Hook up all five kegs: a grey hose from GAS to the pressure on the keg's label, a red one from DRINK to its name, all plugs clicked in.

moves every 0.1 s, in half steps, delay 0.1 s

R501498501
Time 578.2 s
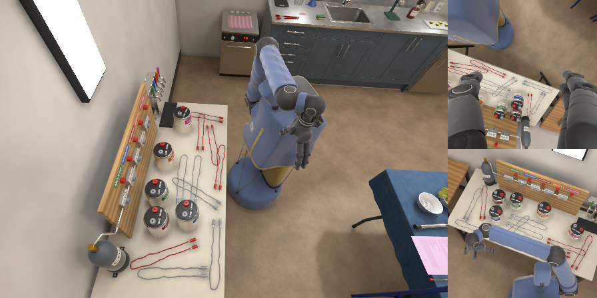C555 R589706394500600500529500404152t500408677i515590678m485590678e564661512

R501496501
R503492503e500494500
R504484501e500486500
R504478501e500478500
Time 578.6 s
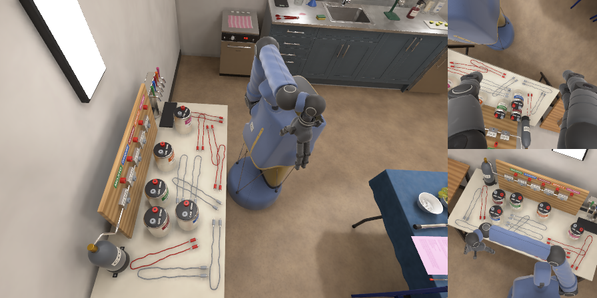C555 R589705394500600500529500404152t500408677i515590678m485590678e564660512

R503472500e500472500
R501466501e500466500
R501460501e500462500
R501454501e496460499
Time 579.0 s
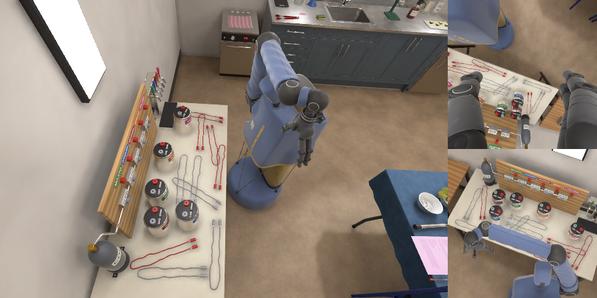C555 R589699394500600500529500404152t500408677i515590678m485590678e564655512

R503448503e492460497
R501448501e493460498
R501452501e496460499
R504458501e499460499
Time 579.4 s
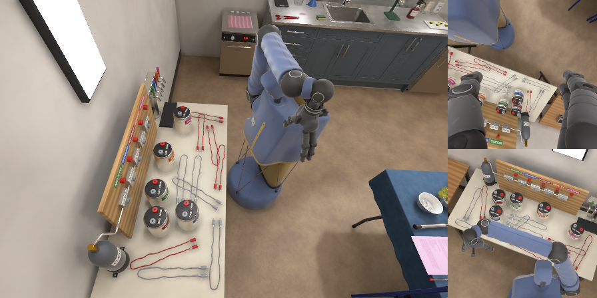C555 R589688394500600500529500404152t500408677i515590678m485590678e563646511

R504458501e501458499
R504458501e501458499
R501456501e500458500
R501456501e499460499
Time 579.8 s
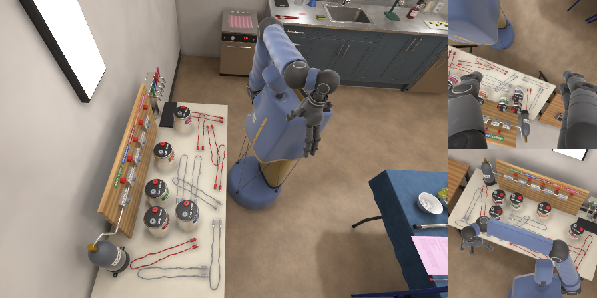C555 R589679394500600500530500404152t500408677i515590678m485590678e563637511

R501458501e499460499
R504460501e501458499
R504458501e500456500
R503452503e499456499
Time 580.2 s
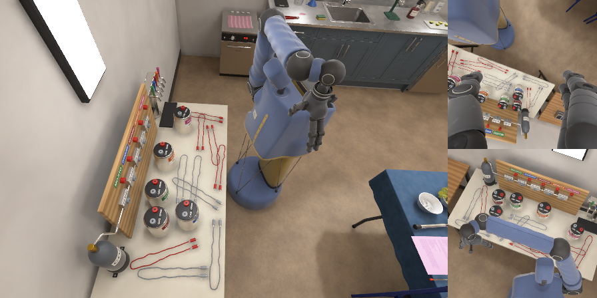C555 R589670394500600500530500404152t500408677i515590678m485590678e563628511

R501454501e500456500
R501454501e500458500
R504456501e499460499
R503458503e499460499
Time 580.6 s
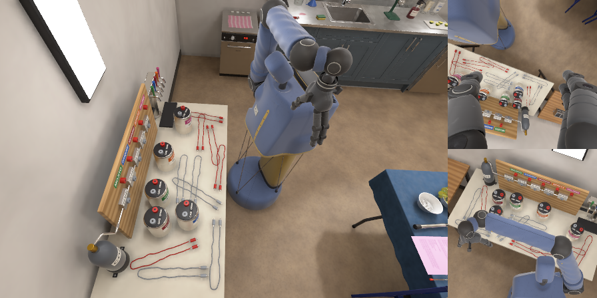C555 R589661394500600500529500404152t500408677i515590678m485590678e563619511

R501458501e500458500
R503458500e500458500
R504454501e499458499
R503456503e499458499
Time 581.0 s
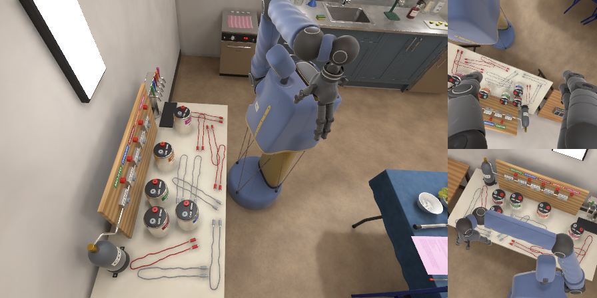C555 R589652394500600500529500404152t500408677i515590678m485590678e563610511

R503458503e500458500
R501460501e500458500
R503456500e499458499
R504452501e499458499
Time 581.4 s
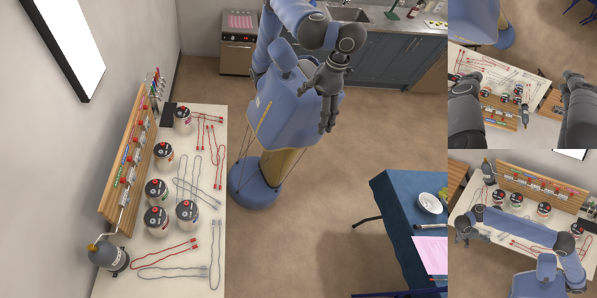C555 R589644394500600500530500404152t500408677i515590678m485590678e563601511

R503456503e500458500
R503456503e500458500
R503456503e499458499
R503456500e499458499
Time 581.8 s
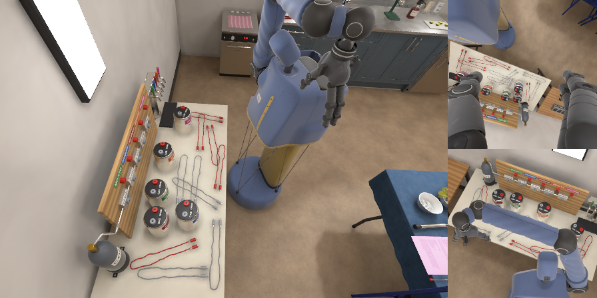C555 R589634394500600500529500404152t500408677i515590678m485590678e563592511

R503456500e500458500
R504458501e500458500
R503456503e500458500
R503456503e499458499
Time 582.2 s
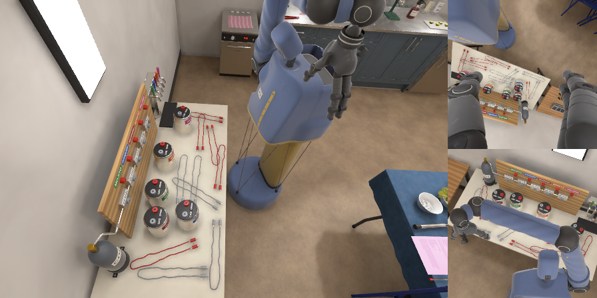C555 R589625394500600500530500404152t500408677i515590678m485590678e563583511

R503456503e499458499
R501456501e499458499
R501456501e499458499
R504456501e500458500
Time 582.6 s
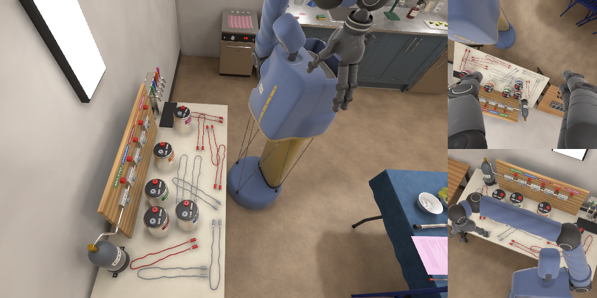C555 R589616394500600500530500404152t500408677i515590678m485590678e563574511

R504460501e503458500
R504464501e506458500
R503472503e507462502
R503478503e503474500
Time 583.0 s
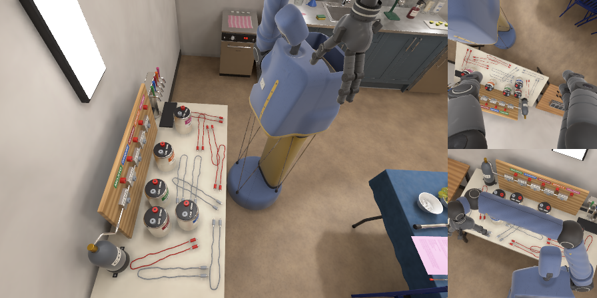C555 R589608394500600500529500404152t500408677i515590678m485590678e564565512

R503484503e499486499
hold
hold
hold
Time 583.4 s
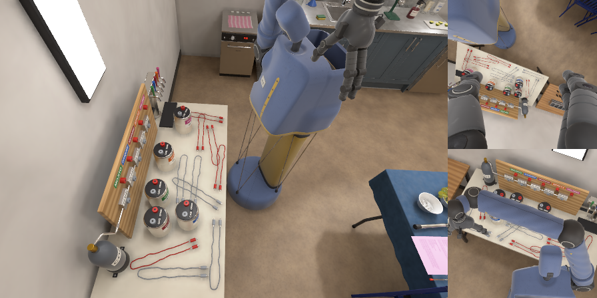C555 R589606394500600500529500404152t500408677i515590678m485590678e565561512

hold
B500501500
B501505500
R503498500 B502511500
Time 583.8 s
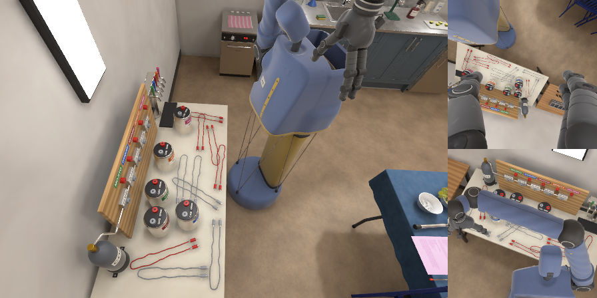C555 R589606394500600500529500404152t500408677i515590678m485590678e564561512

B502518500
B503525500
B504531500
B505537500
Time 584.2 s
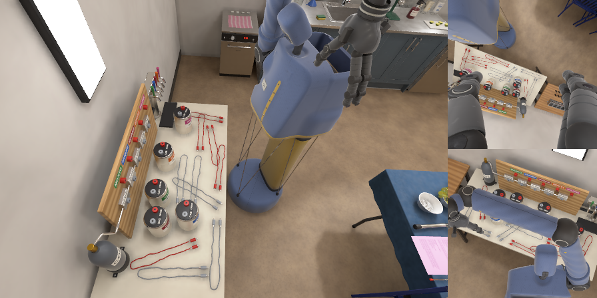C555 R590606386500600500529499404152t500408677i515590678m485590678e566561504

R504498499 B506543500
B506548500
B507552500
B507556500
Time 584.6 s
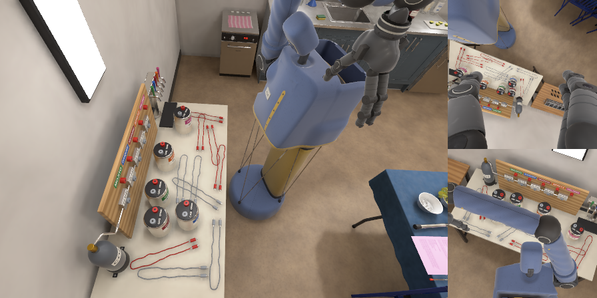C555 R593606369500600500530500404152t500408677i515590678m485590678e569561487

B508560500
B508562500
B509564499
B509565499
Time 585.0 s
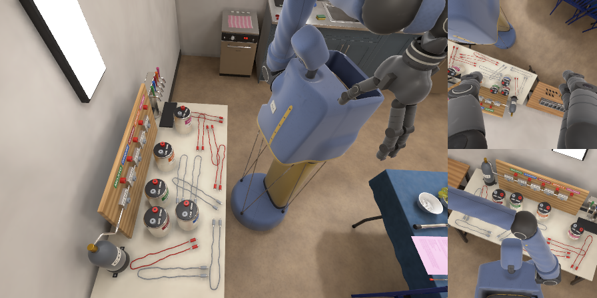C555 R597606345500600500529500404152t500408677i515590678m485590678e573561462

B509566500
B508565500
B508564500
B508563500
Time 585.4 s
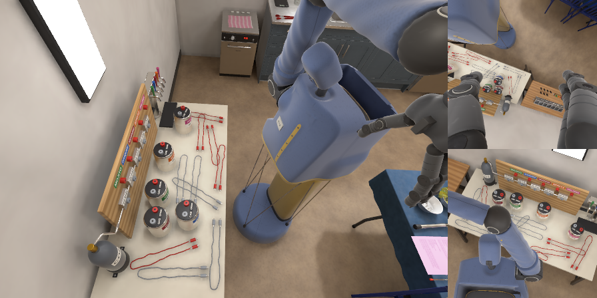C555 R601606316500600500529500404152t500408677i515590678m485590678e577561434

B508561500
B508557500
B507553500
B507549500
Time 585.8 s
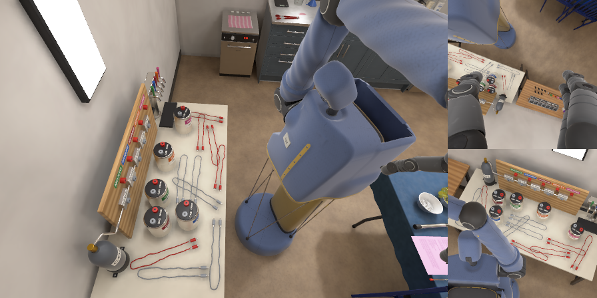C555 R607606287500600500529500404152t500408677i515590678m485590678e582561408

B506544500
B505539500
B504533500
B503527500
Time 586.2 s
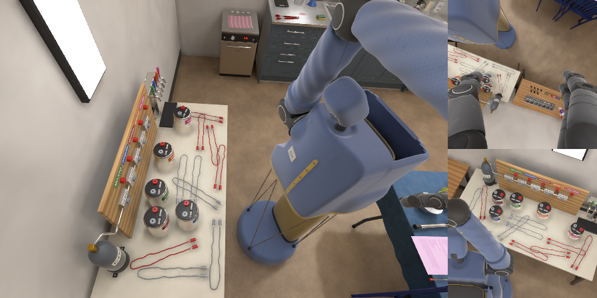C555 R609606269500600500529500404152t500408677i515590678m485590678e585561390

B503520500
B502513500
B501507500
hold
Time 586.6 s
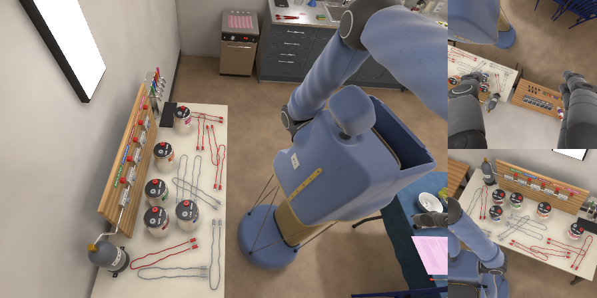C555 R611606262500600500529500404152t500408677i515590678m485590678e586560381

hold
hold
hold
hold
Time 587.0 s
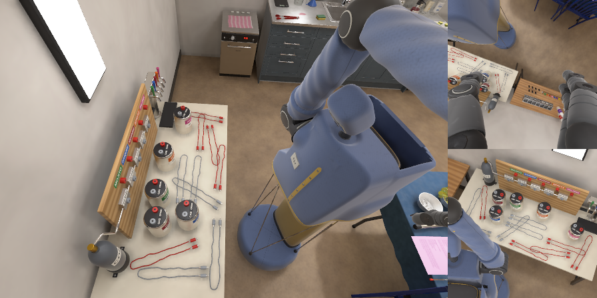C555 R611606262500600500529500404152t500408677i515590678m485590678e586561380

hold
hold
hold
R489518505500510489500t500501500i500499500m500499500
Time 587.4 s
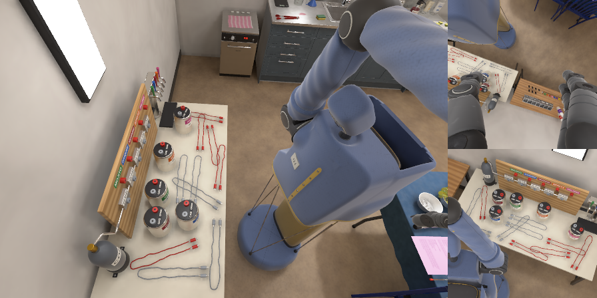C555 R611606262500600500529500404152t500408677i515590678m485590678e586561380

R470538507500520477500t500510500i500490500m500490500
R450558509499528470500t500512500i500488500m500488500
R443572510498536466500t500511499i500489499m500489499
R439586517496544465500t500508499i500490499m500490499
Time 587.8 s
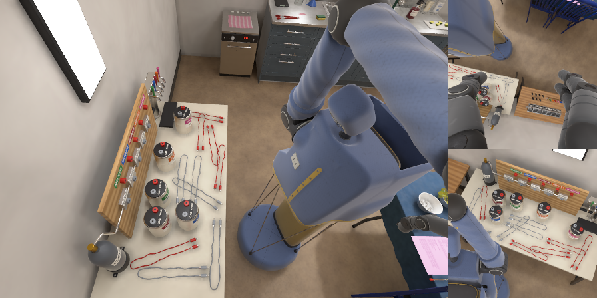C555 R603615263517599498513496401138t500419677i515579679m485579679e580560383

R437594522496548467500t500507500i500489500m500489500e483480572
R436598526493550473500t500506500i500488500m500488500e469480586
R432600530492550480500t500506500i500488500m500488500e455486588
R430600531493552487500t500507500i500488500m500488500e443494585
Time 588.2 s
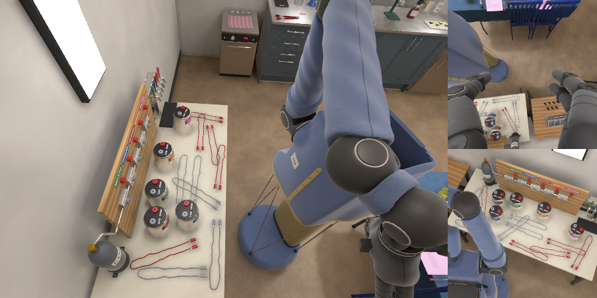C555 R590636266536592486477494403115t500428677i515566678m485566678e575556397

R430600531496552490500t500508500i500488500m500488500e428502581
R432600533497552494500t500508500i500488500m500488500e417510575
R436598534500552497500t500509500i500488500m500488500e404520568
R437598536500554500500t500509500i500488500m500488500e396530562
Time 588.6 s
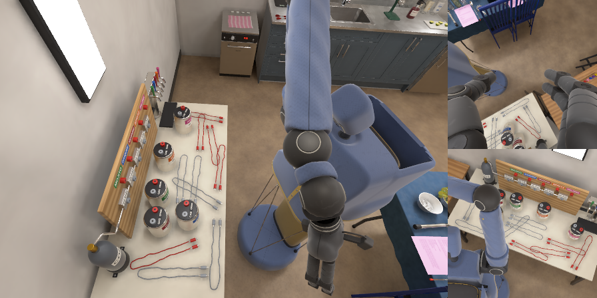C555 R574657273536588469442495419092t500437677i515551678m485551678e559557414

R440596536500554500500t500510500i500488500m500488500e402536551
R439596537501554501500t500509500i500488500m500488500e426530538
R440596539501554501500t500511500i500488500m500488500e437528527
R441596537501554504500t500512500i500488500m500488500e445526518
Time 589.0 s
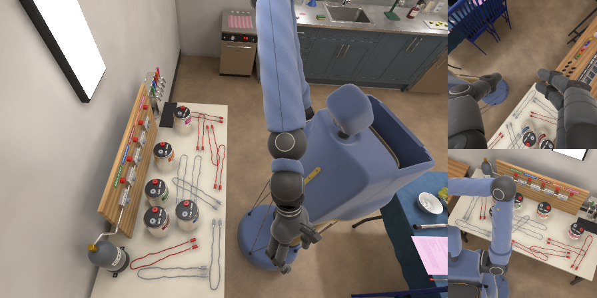C555 R559679281523588458415497447066t500449677i515537678m485537678e538564425

R440596539501554504500t500512500i500489500m500489500e465518507
R440594539503552503500t500512500i500495500m500495500e485510496
R440594539501552501500t500512500i500496500m500496500e492506483
R440592539501554501500t500513500
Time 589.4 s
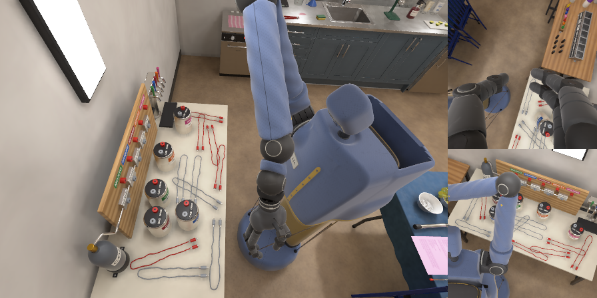C555 R546697288507588453402497479042t500462677i515526678m485526678e529569427

R439594540503554503500t500507498i500493498m500493498
R440594541503552503500t500503500i500499500m500499500e492510449
R440596541501554504500t500506498i500496499m500496499e495510438
R443594542500554503500t500514495i500491497m500491497e491514428
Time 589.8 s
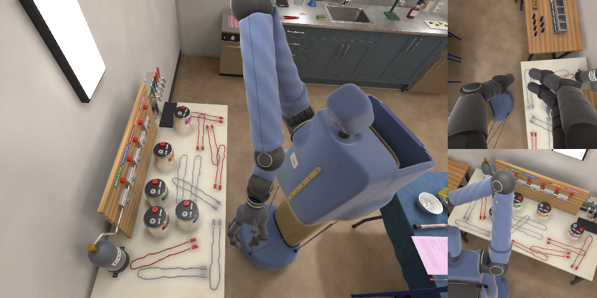C555 R531717298489588454401497517026t500473676i515522677m485522677e527571420

R444594543500552503500t500501501i500502501m500502501e489520419
R443594544501552504500e486526411
R441596546501554504500t500493503e485536404
R443596547499554504500e483542399
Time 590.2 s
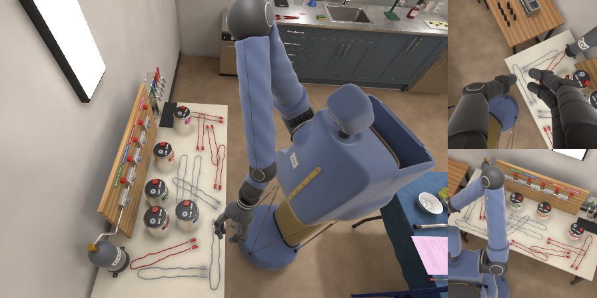C555 R516740309470588463418495556023t500476676i515522678m485522678e524575404

R444594549497552506500e482548395
R447594549497550506500e480556394
R448594550499552504500e479566392
R448594553497552506500e478574394
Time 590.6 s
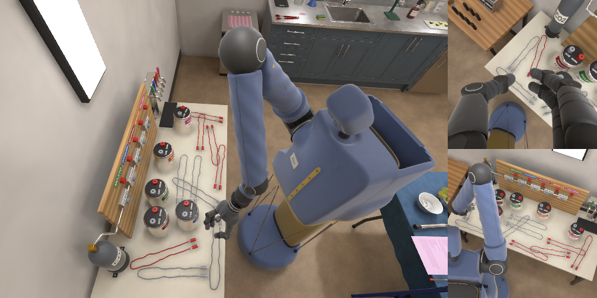C555 R504758319458586473440496580027t500475677i515523678m485523678e519585384

R448592553497550506500e476582401
R454588550497548506500
R457578545497544506500
R463568539498538507500e445590461
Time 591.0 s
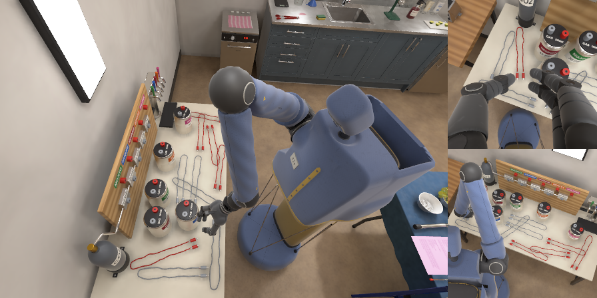C555 R492780332447584489476498597027t500475677i515524678m485524678e514600365

R468558533498534507500e418598496
R476548526497528506500e415592516
R483536520499522504500e432574519
R494520511e460546511
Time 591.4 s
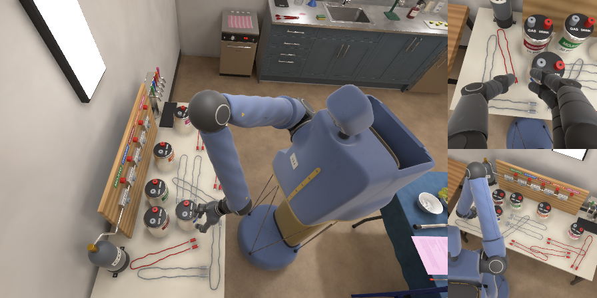C555 R485791339444583498497500600027t500475677i515524678m485524678e499619363

Re486518503
hold
R504498496
hold
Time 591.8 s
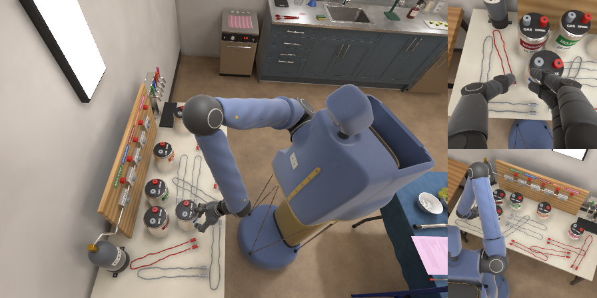C555 R484794341443582501502500600027t500475677i515524678m485524678e495624364

hold
R502512482499500499500e474526514
R503528460499500496500e450560523
R504546443499500496500e433596526
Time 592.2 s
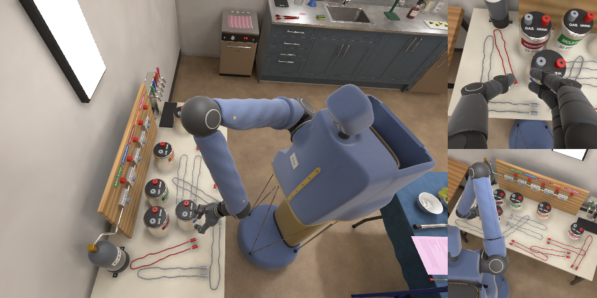C555 R484796338443582501502500600027t500475677i515524678m485524678e493626365

R501558438499500496500e449598505
R498574429e475592471
R500584422e492592449
R501586426497498500500e498592452
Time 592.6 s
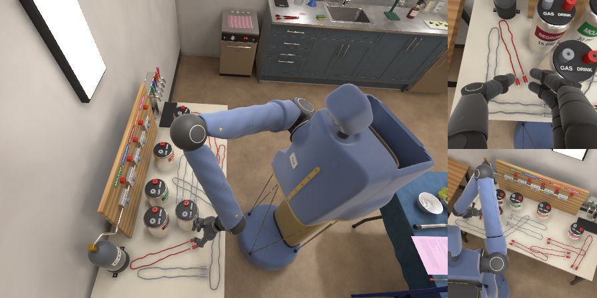C555 R483810324446584501502500600027t500475677i515524678m485524678e484645364

R501582432e502588456
R498572443499500504500e489596477
R501562452500500506500e476614498
R502550462500500506500e477612505
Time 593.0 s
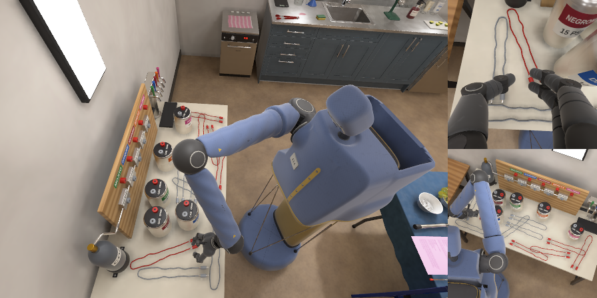C555 R483827311445584501502501600027t500474677i515524678m485524678e484664355

R505538470500500506500e484590507
R503520483e493556501
R504504493e496520504
Re499504501
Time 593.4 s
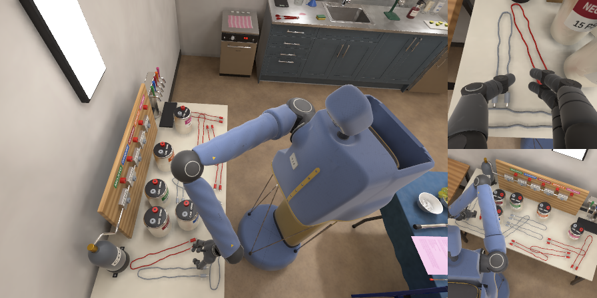C555 R483834306443582501502500600027t500474677i515524678m485524678e480682355

hold
hold
R500498500
hold
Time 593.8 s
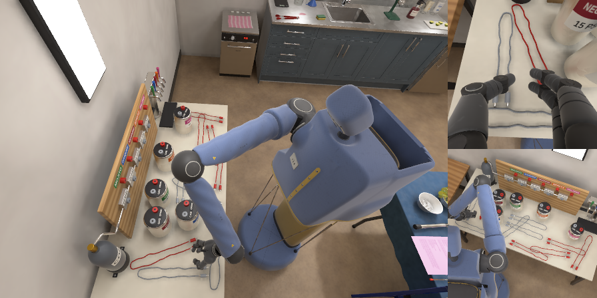C555 R483834306443582501502500600027t500475677i515524678m485524678e481683355

R501496499
hold
hold
hold
R505484517499506499500
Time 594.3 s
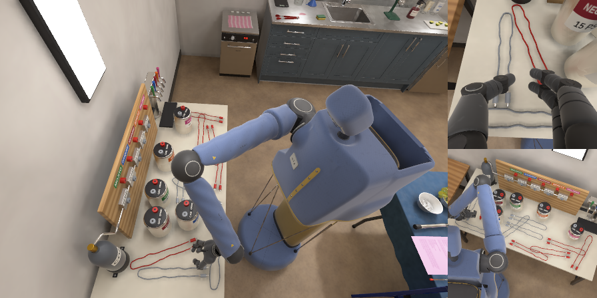C555 R483834305443582501502500600027t500475677i515524678m485524678e480682355

R511470537497512497500
R513458557494516494500
R516450568493522493500
R518440582492526491500
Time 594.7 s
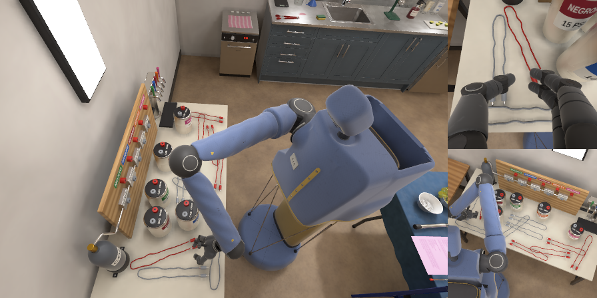C555 R485829312445583503509503600027t500474677i515524678m485524678e478678361

R520434592492530489500
R517434598489532489500
R514438603490532490500e466448608
R510446608490532490500e468452617
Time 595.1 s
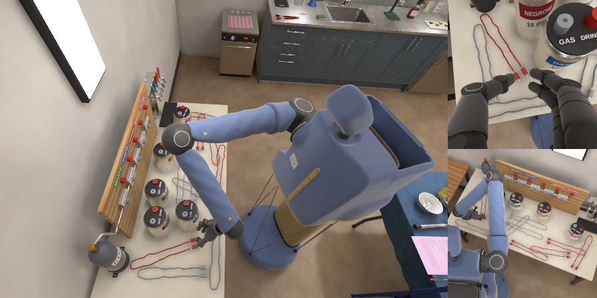C555 R488816332452588507530509595027t500474677i515524678m485524678e470668379

R505454612490534487500e470460635
R497466615489536489500
R490476616489536489500e479476659
R483488611490534490500e488472657
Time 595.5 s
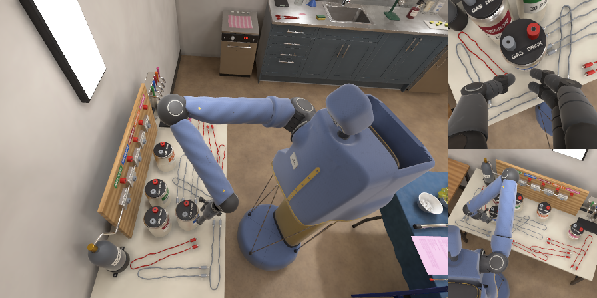C555 R489806355461592509552514584027t500474677i515524678m485524678e464659406

R479496604490534490500e496484654
R472508597490534490500e499506665
R465522593487536490500e506526675
R452542583487538490500e512544664
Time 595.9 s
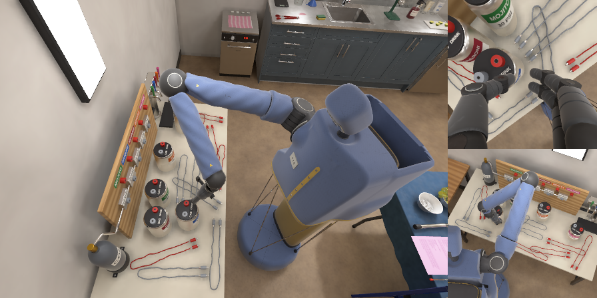C555 R484806376469595510570516569027t500474677i515524678m485524678e462655439

R441562568487538490500e515560645
R434578547489538489500e511572609
R435588527489538489500e507578579
R439590512489534491500e503578552
